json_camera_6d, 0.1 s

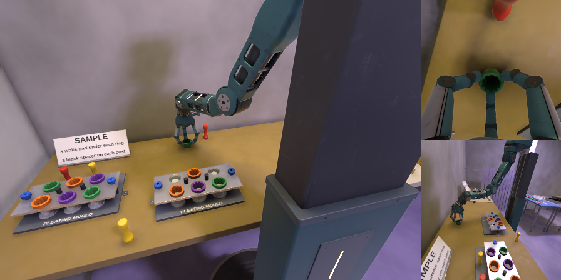R -116 3 980, 3 87 49, 28 46 -84, 42, tips 0 -28 152, 26 15 152, -26 15 152. Base. Camera 511, -3 -87 -49
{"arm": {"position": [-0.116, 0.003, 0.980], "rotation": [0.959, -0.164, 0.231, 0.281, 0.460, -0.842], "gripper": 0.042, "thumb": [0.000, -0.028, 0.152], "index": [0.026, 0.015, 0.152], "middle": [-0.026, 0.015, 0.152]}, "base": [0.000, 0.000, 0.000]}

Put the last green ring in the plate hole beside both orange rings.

{"arm": {"position": [-0.116, 0.002, 0.979], "rotation": [0.959, -0.164, 0.231, 0.281, 0.460, -0.842], "gripper": 0.028, "thumb": [0.000, -0.016, 0.147], "index": [0.010, 0.005, 0.146], "middle": [-0.012, 0.007, 0.146]}, "base": [0.000, 0.000, 0.000]}
